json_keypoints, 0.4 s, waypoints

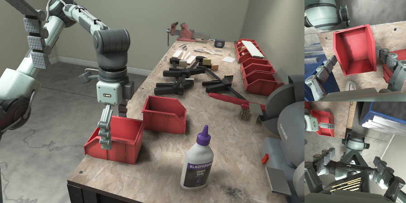R 331 39 1192, 0 0 -100, 0 -100 0, 116. L 380 256 961, 0 0 -100, -7 100 0, 116. Camera 565 -151 1317, -18 85 -50, 97 25 6
{"right": {"points": [331.0, 38.9, 1312.1, 330.9, 106.9, 1192.2, 331.0, -29.1, 1192.1]}, "left": {"points": [379.7, 256.2, 1080.7, 374.8, 324.2, 960.8, 384.5, 188.5, 960.6]}}

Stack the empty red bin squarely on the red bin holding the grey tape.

{"right": {"points": [330.9, 38.9, 1312.2, 330.8, 106.9, 1192.2, 330.8, -29.1, 1192.2]}, "left": {"points": [379.7, 256.2, 1080.7, 375.6, 314.2, 960.8, 383.9, 198.5, 960.6]}}
